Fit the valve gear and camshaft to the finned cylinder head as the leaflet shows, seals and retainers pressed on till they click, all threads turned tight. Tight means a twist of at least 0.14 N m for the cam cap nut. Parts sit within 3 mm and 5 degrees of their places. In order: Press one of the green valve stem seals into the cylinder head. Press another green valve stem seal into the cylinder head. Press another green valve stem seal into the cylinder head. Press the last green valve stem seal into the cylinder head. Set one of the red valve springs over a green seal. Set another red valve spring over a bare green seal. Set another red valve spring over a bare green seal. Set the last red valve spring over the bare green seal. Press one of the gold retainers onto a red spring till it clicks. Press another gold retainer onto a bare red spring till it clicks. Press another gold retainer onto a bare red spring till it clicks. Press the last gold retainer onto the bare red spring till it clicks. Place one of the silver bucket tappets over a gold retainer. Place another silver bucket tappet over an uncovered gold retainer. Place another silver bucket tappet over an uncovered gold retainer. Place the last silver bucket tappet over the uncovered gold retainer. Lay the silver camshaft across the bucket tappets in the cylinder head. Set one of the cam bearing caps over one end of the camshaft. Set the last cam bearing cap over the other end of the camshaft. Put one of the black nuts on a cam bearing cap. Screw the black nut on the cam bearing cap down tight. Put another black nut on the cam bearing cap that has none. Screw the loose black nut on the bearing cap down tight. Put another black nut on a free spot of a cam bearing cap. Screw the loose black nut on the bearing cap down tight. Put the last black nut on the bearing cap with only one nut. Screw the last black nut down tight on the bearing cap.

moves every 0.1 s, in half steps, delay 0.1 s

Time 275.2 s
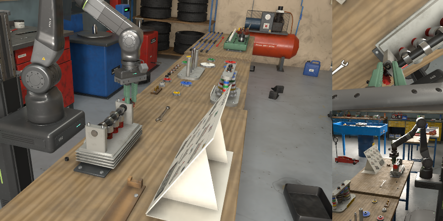C523 R473608515500600501433500426013e408488536

R500500500
R500500500500502498500
R500500500500538498500
R500500500500582500500
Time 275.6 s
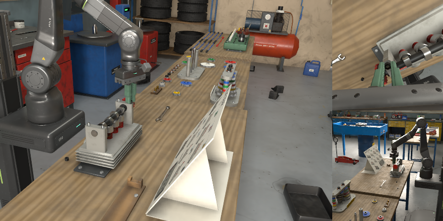C523 R473608515500600500428501431012e407488536

R500500500500606500500
R500500500500612500500
R500500500500614500500
R500500500500614500500
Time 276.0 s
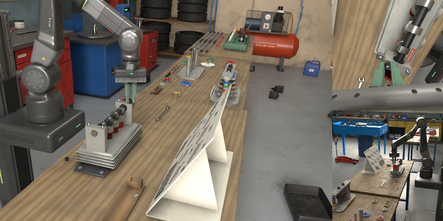C523 R473608515500600500400500504012e407488536

R500500500500614500500
R498500500500612500500
R498500500500612500500
R498500500500614500500
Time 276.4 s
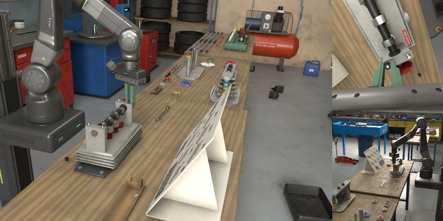C523 R474608515500600500427500569012e407488536

R498500502500614500500
R498500502500614500500
R498500502500614500500
R498500502500612500500
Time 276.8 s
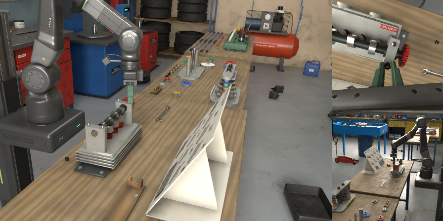C523 R474608514500600499513501599012e407488536

R498500502500612500500
R498500502500614500500
R498500502500614500500
R498500502500612500500
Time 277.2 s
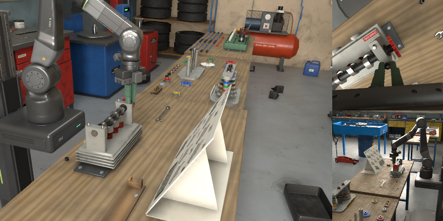C523 R474608514500600499576501565012e408488536

R500500502500612500500
R500500502500612500500
R500500502500594498500
R500500502500572498500
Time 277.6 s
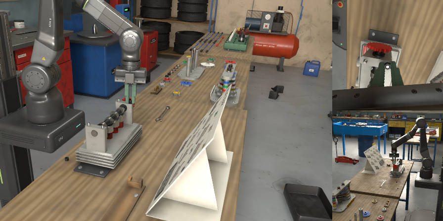C523 R473608514499600499600501491012e408488536

R500500502502558498500
R500500502502554500500
R500500502500556500500
R500500502500556500500
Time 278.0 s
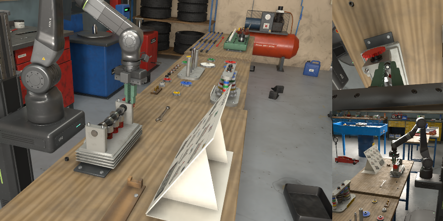C523 R473608515499600500584501446013e408488536

R500500500500538500500
R498500500500516500500
hold
hold
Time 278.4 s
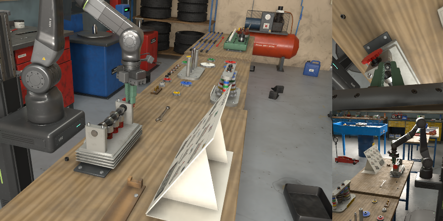C523 R474608515499600500574500433014e408488536

R498500500500502500513
hold
hold
hold
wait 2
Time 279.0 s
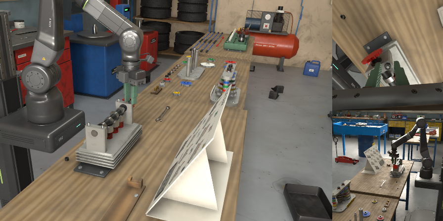C523 R473608515499600500574500432027e408488536

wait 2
R498480500
R496460496500496500506
R479460483500480500500
R463472467500462500500
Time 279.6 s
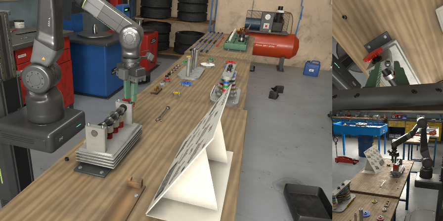C523 R473604514499600500574500433027e405487536

R449488453500448500500
R440498446500438500500
R436506442500434500500
R438508444500434500500
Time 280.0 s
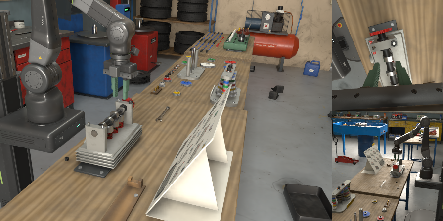C523 R463601505500600500593500463033e396486535

R440512446500434500500
R440516446498434500500
R438524444498434500500
R436534444500434500500
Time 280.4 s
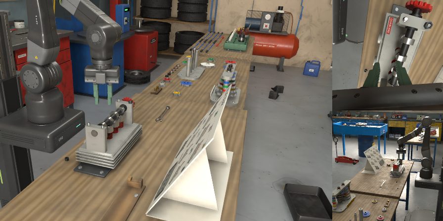C523 R449604492500600500599500516033e392486534

R436548442500434502500
R436558440498434502500
R436566442498434500500
R438568444498436500500
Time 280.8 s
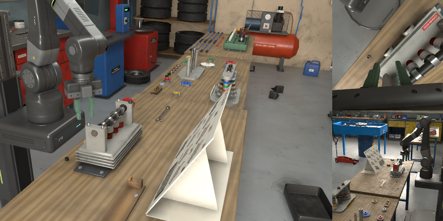C523 R437613481500600501583500555033e396486529

R449566453498446500500
R461562465498458502500
R477556481498476502500
R492546494
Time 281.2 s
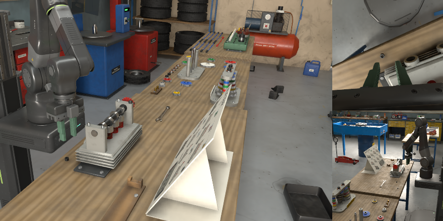C523 R425628471500600500553500585033e407491513

R500526500
R500508502500500500500
hold
hold
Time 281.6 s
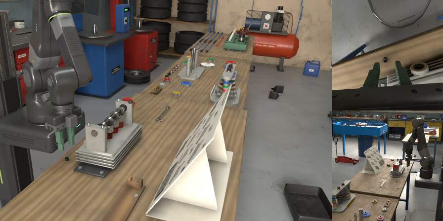C523 R425633470500600500552500585033e410492510

R500504500500492500500
R500510498500482500500
R500516496500474500500
R500518496500470500500
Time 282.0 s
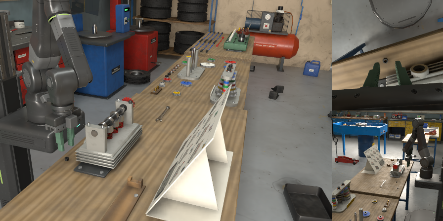C523 R425634470500600500547500588033e411493509

R500518496498468500500
R500518496498468498500
R500518496500470500500
R500520496500476500500
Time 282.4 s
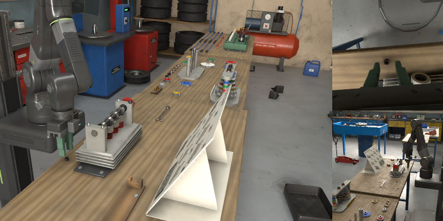C523 R425638469500600500525500597033e414495505

R500526498500486500500
R500526502
R500516502
hold
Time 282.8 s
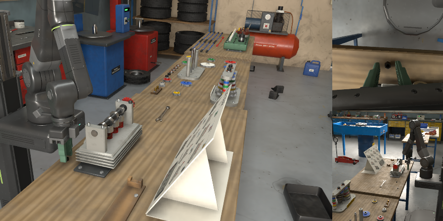C523 R425644468500600500514500599033e419498499

hold
R498500502500500500468
hold
hold
hold
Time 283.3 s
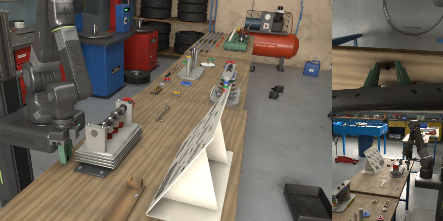C523 R425644468500600500514500599033e419499499

hold
hold
hold
hold
R500480500
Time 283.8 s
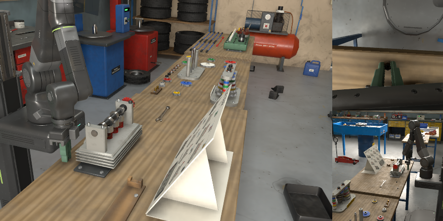C523 R425644468500600500514500599012e419499499

R500458500
R504434502500498500500
R508420502500492500500
R514418500500472500500
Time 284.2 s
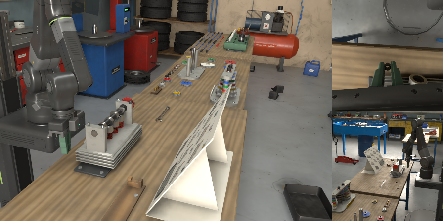C523 R425634468500600500513500599012e413494506

R518426497500450500500
R522430495500440500500
R524428495500438500500
R526428497500438500500
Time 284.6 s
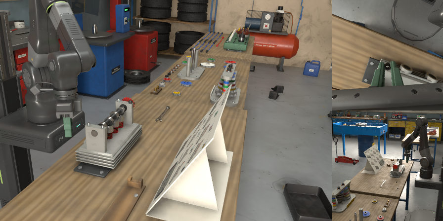C523 R429618467500600500477500597012e403489518

R528432497500438500500
R526440495500440500500
R524448495500440500500
R526452497500438500500
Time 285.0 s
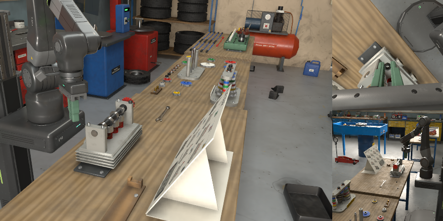C523 R435604466500600500437500577012e397487525

R528458497500438500500
R528470495500438500500
R528480495500440500500
R526492495500440500500
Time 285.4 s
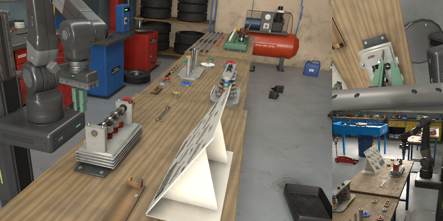C523 R441596465500600500409500541012e395486527

R522502497500442500500
R518518497500456500500
R516530498500472498500
R510538500500486498500
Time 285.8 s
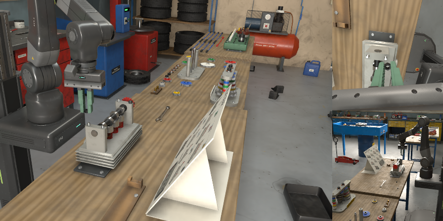C523 R446599464500600500400500504012e400487524

R502536502
R498522502
R498508500500500500500
hold
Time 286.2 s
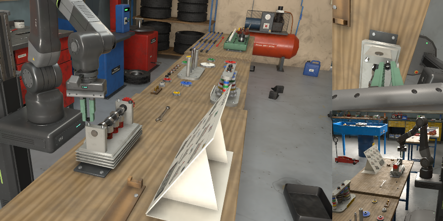C523 R446604464500600500400500502012e402488522

hold
R500504502
R500510502
R500514502
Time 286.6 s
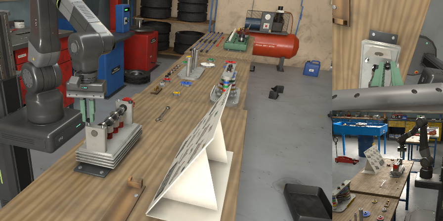C523 R446605464500600500400500502012e403488522

R500514502
hold
hold
R500502502500546500500
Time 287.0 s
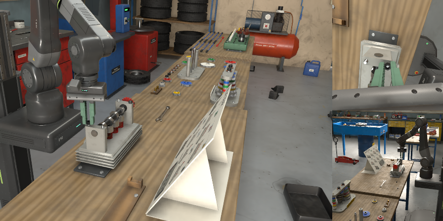C523 R446607464500600500400500502012e404488521

R500500502500592502500
R500500502500612502500
R500500502500612500500
R500500502500614500500
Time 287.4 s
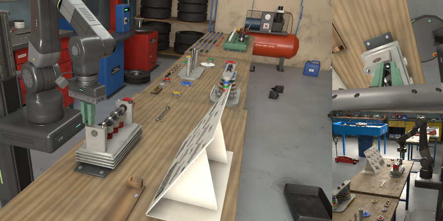C523 R446607464500600500420500560012e404489521

R500500502500614500500
R500500502500612500500
R500500502500612500500
R500500502500612500500
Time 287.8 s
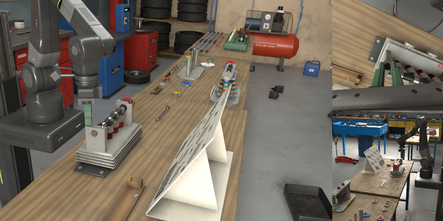C523 R446607464500600500501500600012e404488521

R500500502500614500500
R500500502500614500500
R500500502500612498500
R500500502500612498500
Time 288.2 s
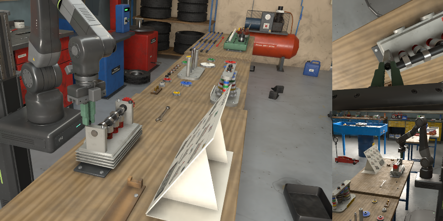C523 R446607464500600500567500574012e404488521

R500500502500614500500
R500500502500614500500
R500500502500612500500
R500500502500612500500
